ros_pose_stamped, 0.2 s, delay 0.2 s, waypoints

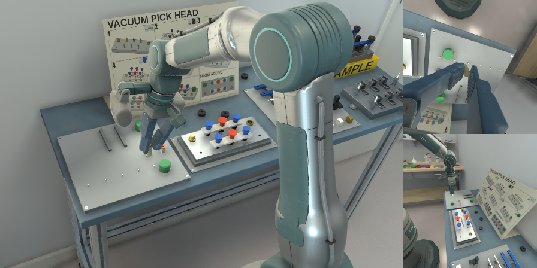R 510 80 96, 1 20 -98, 6 98 20, 12. Camera -151 403 824, 60 -44 -67, -51 -86 11
pose: {position: {x: 0.5102, y: 0.0798, z: 0.0960}, orientation: {x: 0.029, y: 0.994, z: 0.101, w: 0.001}}
gripper: {position: 0.0123}

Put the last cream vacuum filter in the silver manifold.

pose: {position: {x: 0.5152, y: 0.0270, z: 0.1019}, orientation: {x: 0.029, y: 0.995, z: 0.095, w: 0.004}}
gripper: {position: 0.0093}
